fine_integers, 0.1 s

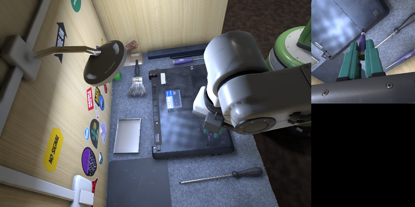R 877 -111 903, 0 0 -100, -23 97 0, 13. Camera 1089 -46 1353, -34 -42 -84, -65 75 -11
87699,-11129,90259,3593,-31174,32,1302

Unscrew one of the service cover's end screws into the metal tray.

87777,-11215,90316,-4733,-31015,17,378
